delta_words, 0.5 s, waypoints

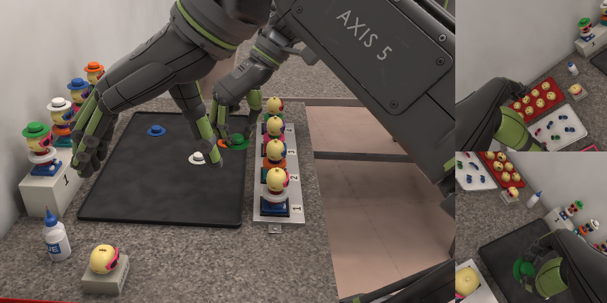R 16 390 669, 0 100 0, -93 0 -36, 17, tips 16 30 124, 24 62 125, 6 62 125, -10 42 56, -22 42 51. L -73 228 351, 0 100 0, 100 0 -8, 96, tips 15 12 123, 21 -106 124, 4 -106 125, -13 -107 122, -28 -104 102. Base. Camera 530, 0 54 84, 100 0 0

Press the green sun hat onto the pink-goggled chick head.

R right 67 down 1 near 50 ccw 5 close 15t501513496i499493498m500493497r500500500l500500500 L away 1 tipaway 0 B500499500
